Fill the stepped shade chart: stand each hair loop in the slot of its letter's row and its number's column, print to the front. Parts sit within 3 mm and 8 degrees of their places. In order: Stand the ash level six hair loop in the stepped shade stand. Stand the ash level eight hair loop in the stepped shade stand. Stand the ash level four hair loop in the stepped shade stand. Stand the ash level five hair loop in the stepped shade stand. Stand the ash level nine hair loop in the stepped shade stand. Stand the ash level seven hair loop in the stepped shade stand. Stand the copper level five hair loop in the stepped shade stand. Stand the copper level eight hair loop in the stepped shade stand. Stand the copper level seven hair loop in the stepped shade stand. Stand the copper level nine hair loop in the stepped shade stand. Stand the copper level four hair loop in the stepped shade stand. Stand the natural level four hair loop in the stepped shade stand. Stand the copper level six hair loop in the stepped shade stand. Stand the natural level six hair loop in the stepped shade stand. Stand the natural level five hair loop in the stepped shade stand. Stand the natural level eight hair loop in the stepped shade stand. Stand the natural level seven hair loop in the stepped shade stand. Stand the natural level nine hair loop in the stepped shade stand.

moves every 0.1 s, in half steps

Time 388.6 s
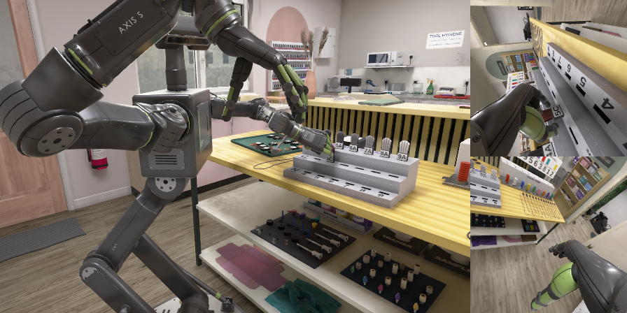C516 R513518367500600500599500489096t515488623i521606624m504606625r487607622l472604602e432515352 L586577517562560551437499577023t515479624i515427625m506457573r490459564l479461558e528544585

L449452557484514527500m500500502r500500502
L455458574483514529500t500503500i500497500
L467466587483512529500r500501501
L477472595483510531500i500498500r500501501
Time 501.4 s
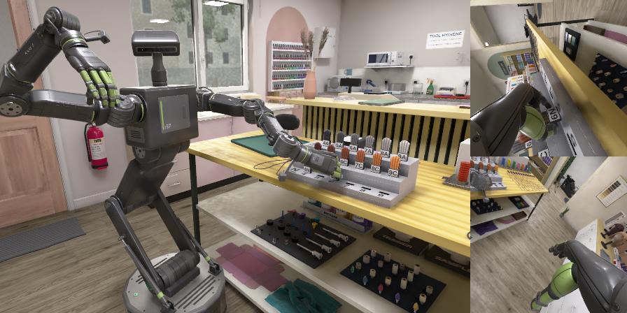C516 R416518438500600500581500441096t515488623i521606624m504606625r487607622l472604602e338516464 L590593495563554556433501575020t514478624i515430626m507455566r490458558l478459553e523542556

Lt500501500i500496500m500501503r500500502l501501502
Lm500501505r500500503l501502503
L499496502m500500505r500500504l501502503
L487488499500498500500m500500504r499500503l500501503
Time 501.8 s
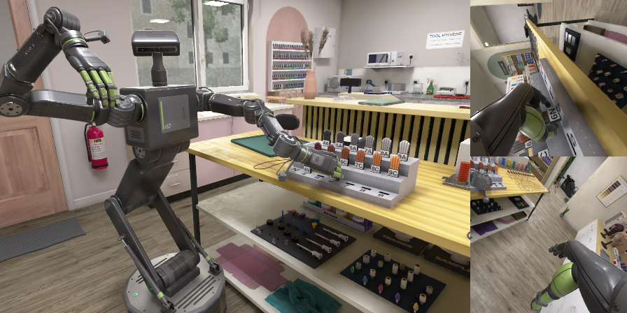C516 R416518438500600500581500441096t515488623i521606624m504606625r487607622l472604602e338516464 L590593495563554556433501575023t514479624i515426626m507456570r490458561l479461555e523542556

L474474494m500500503
L458456505501496504500i500501500r500500502l500500502
L446440524504492507500r500500502
L444434546505490511500l501500502
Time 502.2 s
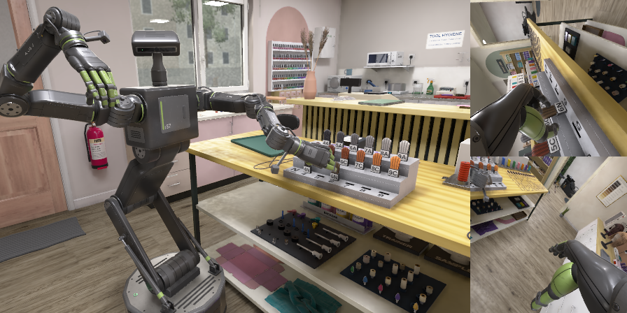C516 R416518438500600500581500441096t515488623i521606624m504606625r487607622l472604602e338516464 L582584496560555558431498572023t515479624i515427626m507456574r490458564l479461558e525535559

L446434563503488514500t501504501i500497500r500501501e529440548
L453442582504488517500r500501501l500499501
L460454595505490519500t500503500
L471464603504492522500r500501501
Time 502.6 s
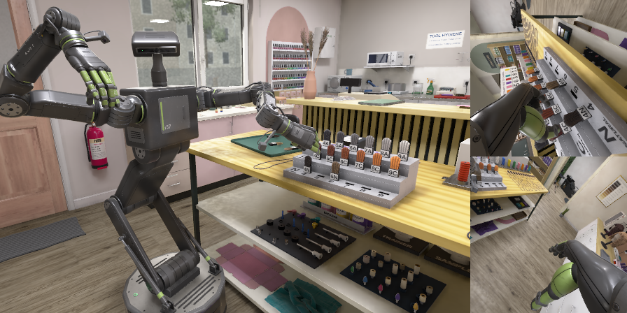C516 R416517438500600500581500441096t515488623i521606624m504606625r487607622l472604602e338516464 L571572512549560564427488567028t515483625i515424626m507456574r490459565l479461559e532524573

L478472607504494524500
L483478612503496526500
L486484613501498527500
L488488615499500527500e512488617
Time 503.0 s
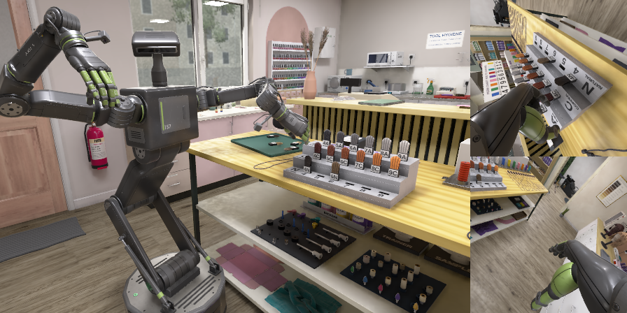C516 R416517438500600500581500441096t515488623i521606624m504606625r487607622l472604602e338516464 L566568535536567565429475566028t515483624i515424626m507456574r490460566l478461559e538521596

L490492614499502527500
L492494614497504528500
L492498614495506528500
L495500615492506527500
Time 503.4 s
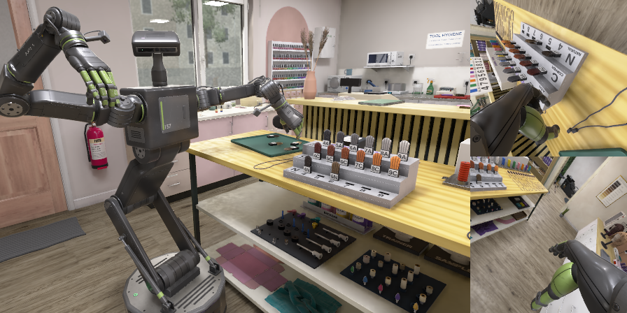C516 R416518438500600500581500441096t515488623i521606624m504606625r487607622l472604602e338516464 L564567557526574562436464568028t515483624i515424626m507456574r490460566l478461559e537522623

L497502615490508525500
L496504613488510524500
L496506613485512522500
L498510612485512520500
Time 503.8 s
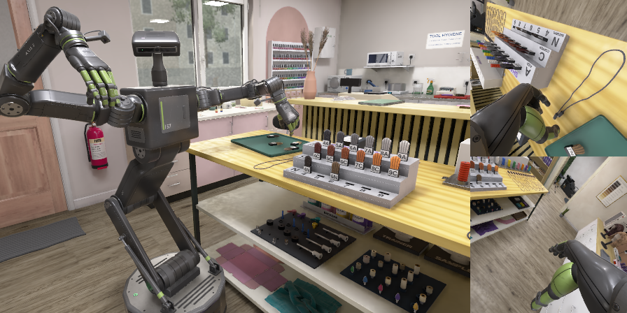C516 R416517438500600500581500441096t515488623i521606624m504606625r487607622l472604602e338516464 L562568581516583554449460576028t515483624i515424626m507456574r490460566l478461559e525528650

L498512612484512519500
L499514610483512515500
L499516610482512511500
L502518611480510509500
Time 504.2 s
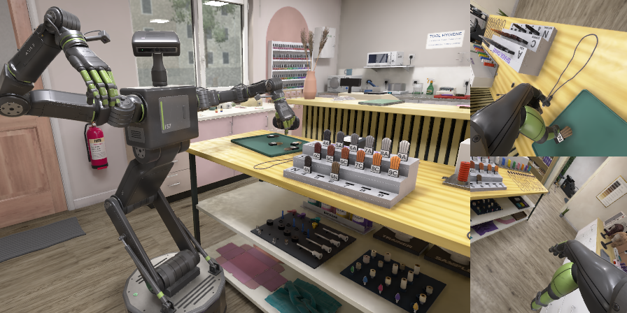C516 R416517439500600500581500441096t515488623i521606624m504606625r487607622l472604602e338516464 L561572609509591540462466586028t515483624i515424626m507456574r490460566l478461559e506534670

L502518611479510507500e414530551
L501520609482510503500e425534538
L501522607483510498500
L503522607483508496500
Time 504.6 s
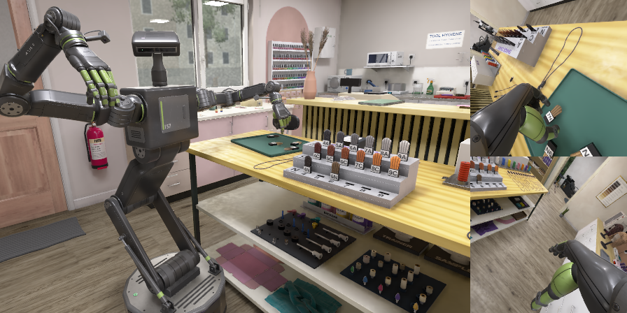C516 R416517439500600500581500441096t515488623i521606624m504606625r487607622l472604602e338516464 L561577633510596525470479593028t515483624i515424626m507456574r490460566l478461559e489540679

L501522609484506496500
L501522609486504493500
L501522607487504491500e460528506
L500522605491502488500
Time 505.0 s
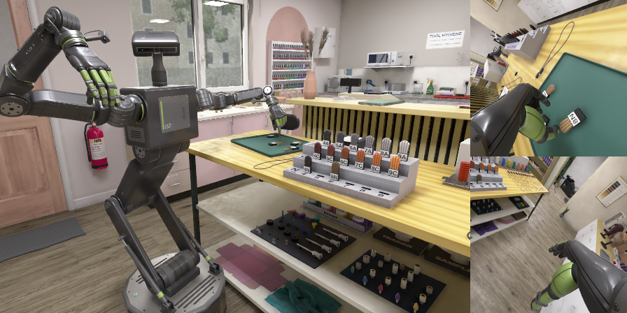C516 R416517439500600500581500441096t515488623i521606624m504606625r487607622l472604602e338516464 L561582657515598513472492596028t515483624i515424626m507456574r490460566l478461559e478545681

L502520605493500487500
L501520607495500487500
L498520606498500484500
L498518606502498483500
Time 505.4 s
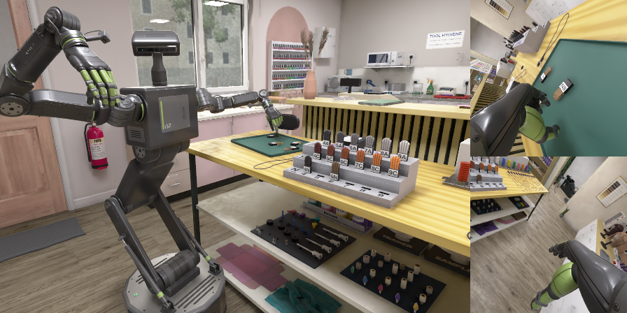C516 R416517439500600500581500441096t515488623i521606624m504606625r487607622l472604602e338516464 L561587681526596508472500596028t515483624i515424626m507456574r490460566l478461559e475549682

L498516606504496483500
L498516598504496483500
L498518589506496484500
L499522568508496490500
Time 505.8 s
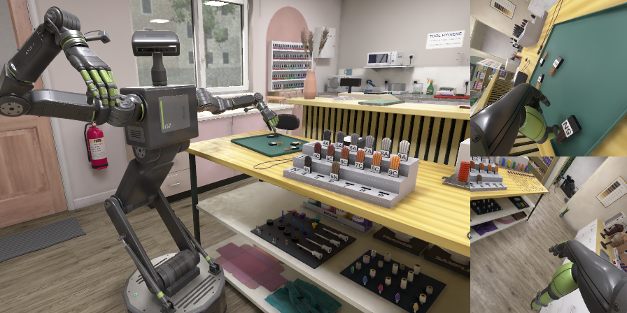C516 R416517439500600500581500441096t515488623i521606624m504606625r487607622l472604602e338516464 L560591703538592511469502595028t515483624i515424626m507456574r490460566l478461559e477550681

L499524546507498494500
L502514522
hold
L500498498
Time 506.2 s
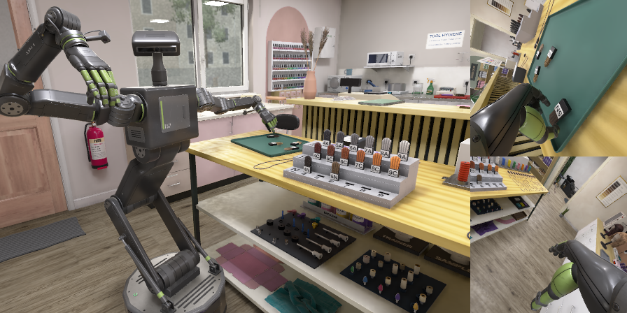C516 R416517439500600500581500441096t515488623i521606624m504606625r487607622l472604602e338516464 L560595710540591513468500595028t515483624i515424626m507456574r490460566l478461559e480550680

hold
hold
hold
L503498495
L502498493
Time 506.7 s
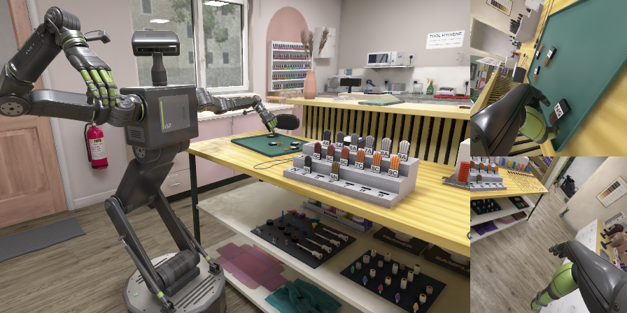C516 R416517439500600500581500441096t515488623i521606624m504606625r487607622l472604602e338516464 L560595710540591514468500595028t515483624i515424626m507456574r490460566l478461559e480550680

hold
hold
L501498498
L502504493500498500500
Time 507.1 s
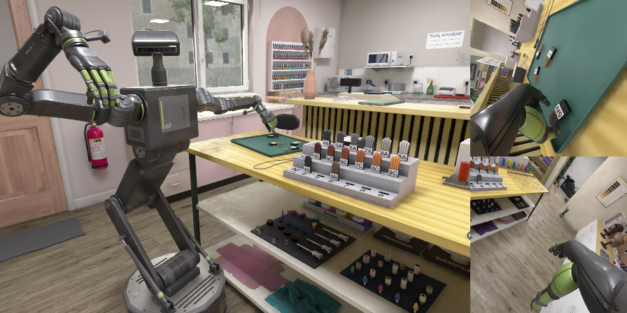C516 R416517439500600500581500441096t515488623i521606624m504606625r487607622l472604602e338516464 L560595709540591514468500595028t515483624i515424626m507456574r490460566l478461559e480550680

L503512489
L502520491500498500500
L501520496
L501516498
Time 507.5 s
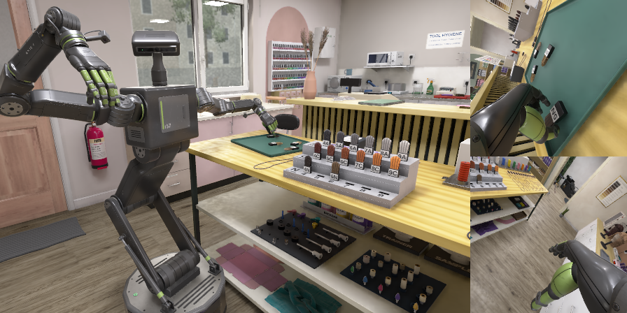C516 R416517439500600500581500441096t515488623i521606624m504606625r487607622l472604602e338516464 L560599708540591514467500594028t515483624i515424626m507456574r490460566l478461559e479552680

L501510498t500494500i500507500
L501504496t500498500i500503499
L500500498t501493500i501507499m500500499r500500499l500500499
Lt500496500i500506500m500500501r500500501l501500500
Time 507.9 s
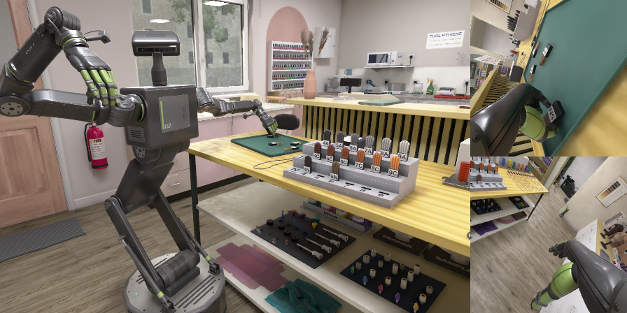C516 R416517439500600500581500441096t515488623i521606624m504606625r487607622l472604602e338516464 L560601708540591514467500594020t515478624i516429625m507456573r490460566l478461559e479553680

L501498498i500503500r500500501
Lt500496500i500503500r500500501
Lt500501500
Lt500496499i500505499m500500499r500500499
Lt501492498i501509498m500500497r500500497l500500498
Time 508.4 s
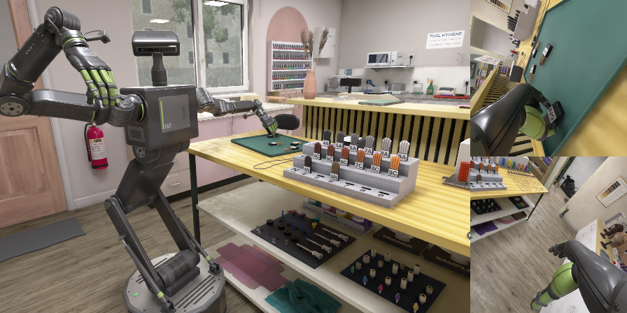C516 R416517439500600500581500441096t515488623i521606624m504606625r487607622l472604602e338516464 L560601708540591514467500594017t515477624i515433625m507456574r490460566l479461559e479553680

L500496498t501488497i501511497
L499484496498496500500m500500497r500500497l500500497
L500472494498490500500m500500497r500500497
L499468490499478502500m500500497r500500497l501500498
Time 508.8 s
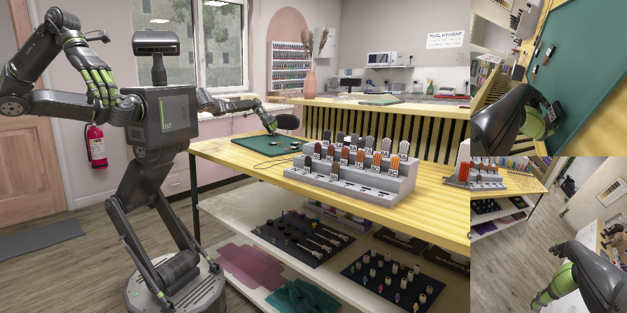C516 R416517439500600500581500441096t515488623i521606624m504606625r487607622l472604602e338516464 L560598708539591515464501593015t515475624i515434625m507456571r490460563l479461556e477552680

L498470486497470505500m500500497r500500497l501499498
L498472478495466505500m500500497r500500497l501499498
L499474471497466503500
L497476466499464502500m500500497r500499497l500500498
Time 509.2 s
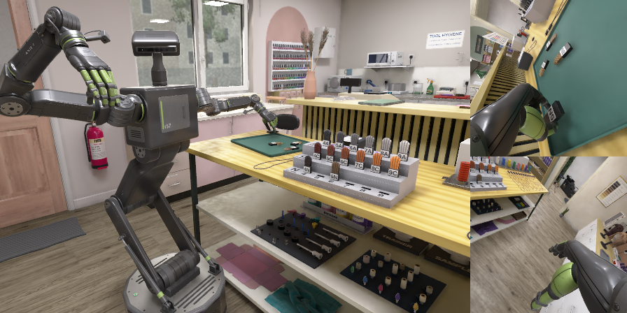C516 R416517439500600500581500441096t515488623i521606624m504606625r487607622l472604602e338516464 L560593705533592520444501583015t515475624i515434625m507456567r490460560l479460554e467552682

L494478460499464502500
L492484454499466502500t500490498m500500497l500500498
L491492449499466502500
L486504446500464502500m500499498r500499499l500499499e457490501
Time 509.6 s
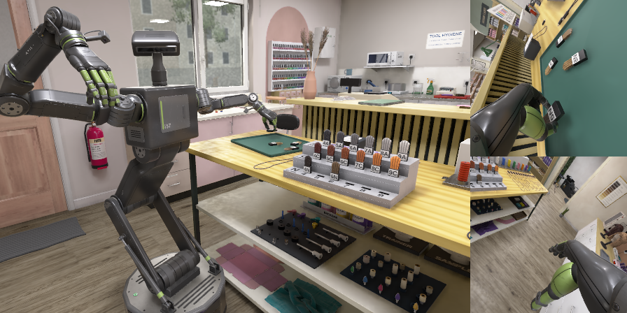C516 R416517439500600500581500441096t515488623i521606624m504606625r487607622l472604602e338516464 L558589695524593529422501563015t515475624i515434625m507456564r490459557l479460552e457549683

L480512445502464500500
L474524449503466497500
L472532454505468497500r499499499l500499499
L481536468503476497500
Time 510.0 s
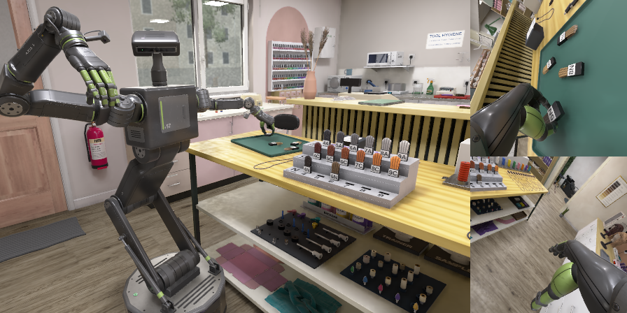C516 R415517439500600500581500441096t515488623i521606624m504606625r487607622l472604602e338516464 L552594684517591537409500541016t515475624i515434625m507455563r490458557l478459551e448547682

L491536482501488498500e490520494
L498524492e495520495
L501508498500498500500
hold
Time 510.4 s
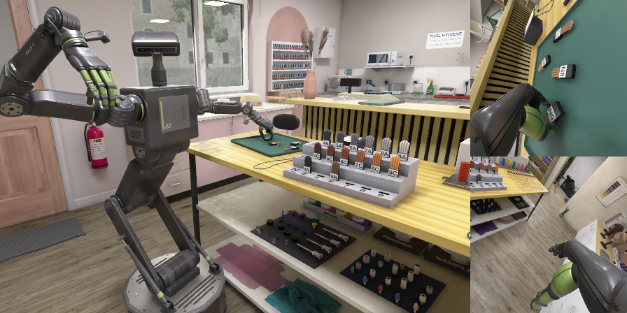C516 R416517439500600500581500441096t515488623i521606624m504606625r487607622l472604602e339516464 L551599682516591538407501536016t515475624i515434625m507455563r490458556l478458551e447551681

hold
hold
L502502500
L502506500
L502506500
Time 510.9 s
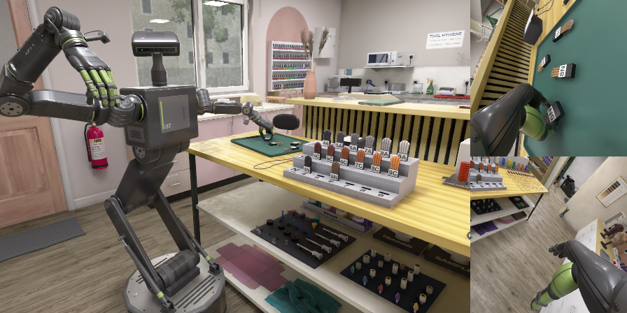C516 R416517439500600500581500441096t515488623i521606624m504606625r487607622l472604602e339516464 L551600682516591539407501535016t515475624i515434625m507455563r490458556l478458551e447551681

L502506500
L500506498
L500506498
L502498500
